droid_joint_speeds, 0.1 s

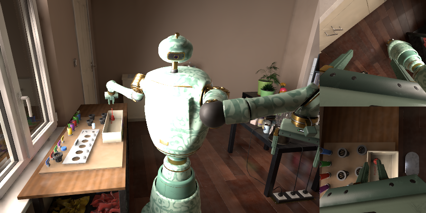R joints -41 35 96 67 58 -94 64, -162 -814 195, -24 -41 -88, -85 52 -1, 24. L joints 104 13 73 113 33 127 7, 212 580 392, 0 0 -100, 0 -100 0, 110. Torso joints 322. Base. Camera 951 556 772, -76 -56 -33, -60 80 1

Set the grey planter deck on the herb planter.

[0.21, -0.11, -0.02, 0.87, 0.50, -1.22, 1.06, 0.78, 0.00, 0.00, 0.00, 0.00, 0.00, 0.00, 0.00, 0.00, 0.000, 0.000, 0.000, 0.00]
